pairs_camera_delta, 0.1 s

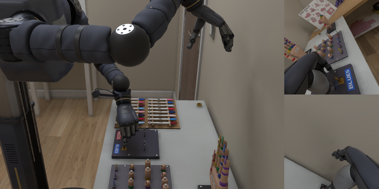R 212 -155 918, 0 89 45, 100 3 -5, 96, tips 15 -12 123, 21 106 124, 4 106 125, -13 107 122, -28 104 102. L -68 174 1098, 4 95 32, -23 -30 93, 9, tips 16 -30 124, 15 -64 126, 6 -43 74, -10 -40 66, -22 -40 58. Camera 699, 0 -89 -45

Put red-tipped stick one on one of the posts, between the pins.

R: position x=+0 y=+0 z=+0 rotation rx=+0.0 ry=+0.1 rz=+0.0 | L: position x=+11 y=-33 z=+2 rotation rx=+0.5 ry=+1.4 rz=+0.6 grip=-1 thumb thumb_x=+0 thumb_y=+1 thumb_z=+0 index index_x=+0 index_y=+0 index_z=+0 middle middle_x=+0 middle_y=+0 middle_z=+1 ring ring_x=+0 ring_y=+0 ring_z=+0 little little_x=+0 little_y=+0 little_z=+1
